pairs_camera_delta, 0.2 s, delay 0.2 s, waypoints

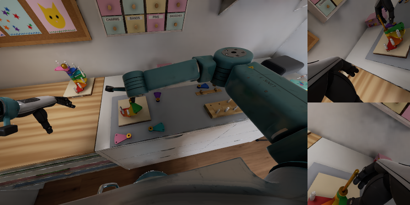R -97 -27 529, -22 57 79, 15 -78 61, 32, tips 15 23 125, 24 70 126, 6 70 126. L -371 59 419, 0 62 79, -22 77 -60, 96, tips 15 12 123, 21 -106 124, 4 -106 125. Base. Head -12 52. Camera 537, 0 -62 -79

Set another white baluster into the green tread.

R: position x=+99 y=-2 z=-14 rotation rx=-0.1 ry=-0.1 rz=+0.1 grip=+3 thumb thumb_x=+1 thumb_y=-1 thumb_z=+0 index index_x=+0 index_y=+2 index_z=+0 middle middle_x=+0 middle_y=+2 middle_z=-1 | L: position x=+0 y=+0 z=+0 | base forward=+0 left=+0 turn_left=+0.0 | head pan=+0.9 tilt=-0.6
